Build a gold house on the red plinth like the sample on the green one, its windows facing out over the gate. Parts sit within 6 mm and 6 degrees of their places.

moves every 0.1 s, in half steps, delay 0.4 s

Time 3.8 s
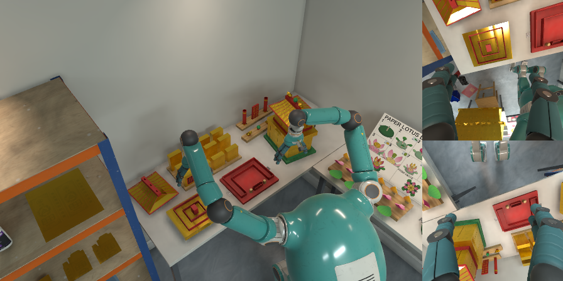C544 R577804528499600500405499469126t500425646i512574647m488574647e644771548 L465794496500600501595500532126t500575645i512426647m488426647e492766433

hold
R500496500 L500496500
R499488498e491504508 L502488499e492498498
R501478497e484504512 L501478497e486490497
R501470497e486492508 L499468498e487478498
R502460499502500499500e488482503 L500460500e491470501
R500450500e486476499 L502450499e497464502
R500448500e487472498 L500448500501500502500e500462504
R500456500e492470498 L500454500e501462502
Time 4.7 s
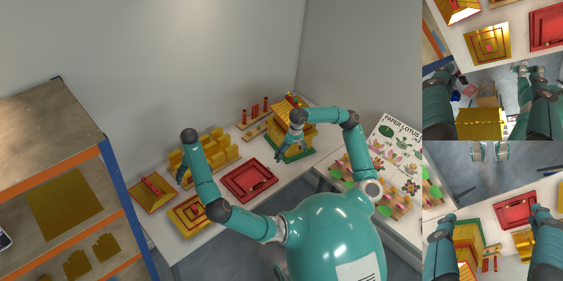C544 R577800528499600500405499469126t500425646i512574647m488574647e642772550 L465790496500600501595500532126t500575645i512426647m488426647e490765433

R500460500e496468498 L500460500e500462500
R499460498e500464496 L500460500502500499500e500462500
R499458498e500460493 L500458500e503460501
R500460500e503460493 L499460498e503460501
R500460500e503460493 L499458498e503460501
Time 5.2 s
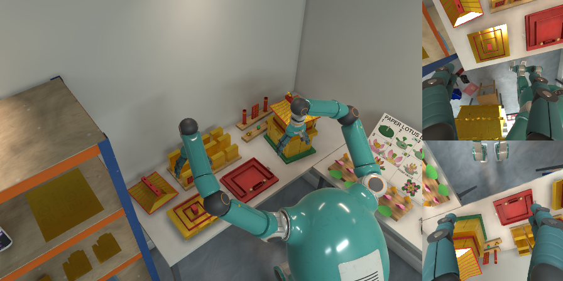C544 R577787528500600501405500469126t500425646i512574647m488574647e639765549 L466777495499600501595501532126t500575645i512426647m488426647e489755434

R500460500501500502500e503460493 L500460500e502460499
R500460500e503458493 L502460499e502458499
R502458499e504456491 L502458499e503456498
R501456497e501456490 L500456500e505454497
R499454498e501456490 L500456500e505452497
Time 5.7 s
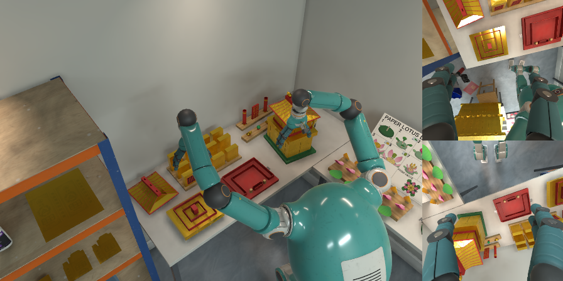C544 R577776528499600501405500469126t500425646i512574647m488574647e639754548 L465765495499600502595500532126t500575645i512426647m488426647e490744434

R500456500502500499500e503454489 L499454498e507450496
R500458500e504456488 L499458498e509448495
R500458500e503456486 L502458499e510446494
R500458500e505458485 L500458500e511446496
R501464502e507460484 L499464503e512446497
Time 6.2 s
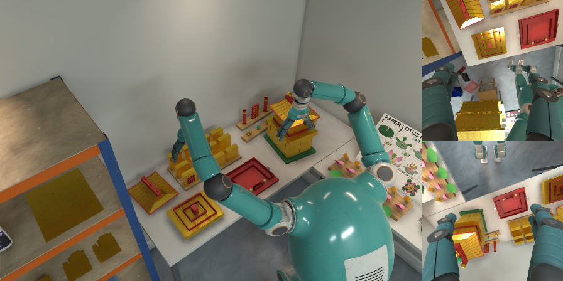C544 R577763527499600501405499469126t500425646i512574647m488574647e640742545 L466753495499600502595500532126t500575645i512426647m488426647e491732433

R499476503e510466485 L498476504e512450497
R499488505497500499500e507478489 L499488505e508466502
R497500507 L499500505497500499500e503486505
R499506505497500499500 L498506504
hold
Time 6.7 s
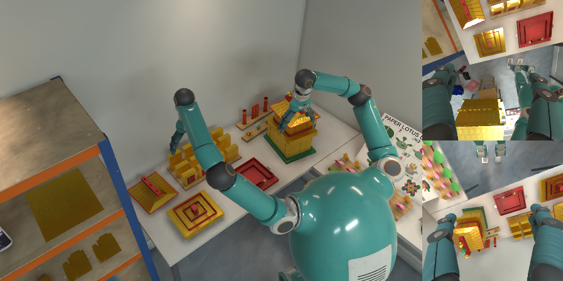C544 R577752528499600502405500469126t500425646i512574647m488574647e641730541 L466742495499600502595500532126t500575645i512426647m488426647e494717433

hold
L501494497
hold
B502499505
B507496515
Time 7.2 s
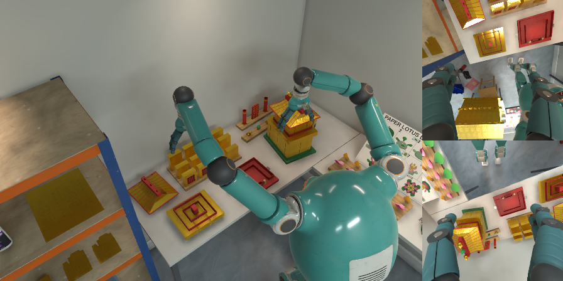C544 R576753529500600499405500469126t500425646i512574647m488574647e642727540 L465742496500600500595500532126t500575645i512426647m488426647e495712434

B514493528
B520490540
B526488550
B530486559
B533485567
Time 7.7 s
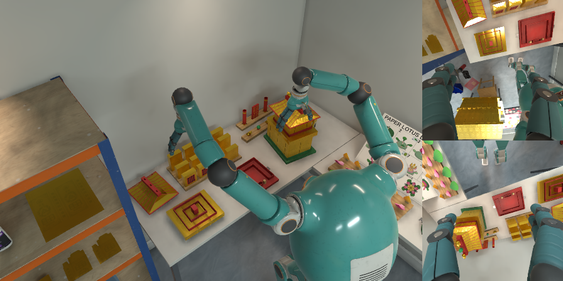C544 R574752529500600500406500466126t500425646i512574647m488574647e641727542 L464742493500600500594500535126t500575645i512426647m488426647e496712433

B536484572
B537483574
B537483574
B537484573
B535485569
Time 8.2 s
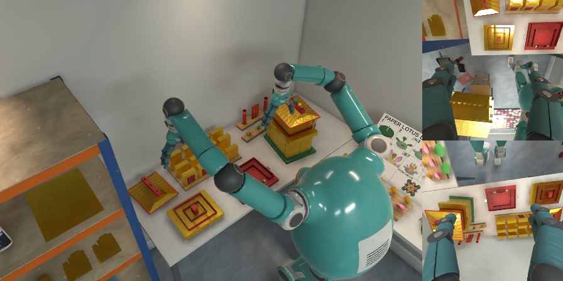C544 R557752538500600500416500446126t500425646i512574647m488574647e620727563 L457742478500600500584500555126t500575645i512426647m488426647e500712426

B532486564
B528487556
B523489546
B517492535
B511494524
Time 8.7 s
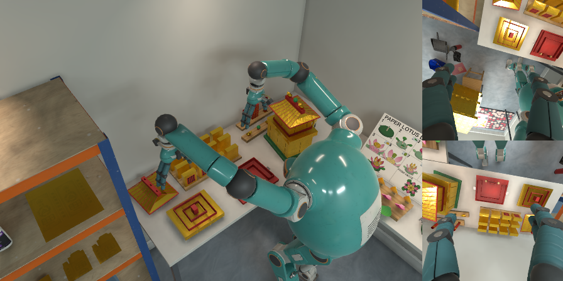C544 R532752542500600499434500425126t500425646i512574647m488574647e586727584 L453742458500600500565500576126t500575645i512426647m488426647e509712419

B505497512
hold
hold
hold
hold
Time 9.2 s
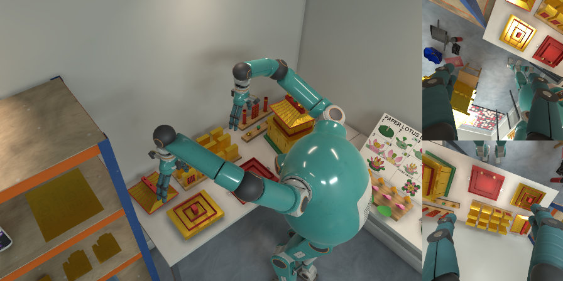C544 R519752542500600499445500416126t500425646i512574647m488574647e564727591 L453742447500600500554500584126t500575645i512426647m488426647e515712417

hold
hold
hold
hold
Re510488501 L500500500
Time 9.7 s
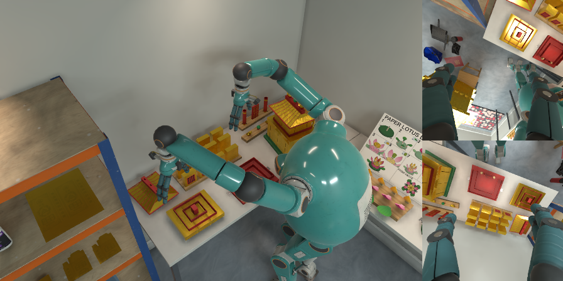C544 R520752541500600500445500416126t500425646i512574647m488574647e564727591 L453742446500600500554500584126t500575645i512426647m488426647e515712416

Re522468498
Re530460499
R500498500e532458495 Le502498499
Re531462493
R499500503e532462490
R500496500498500501500e531460486
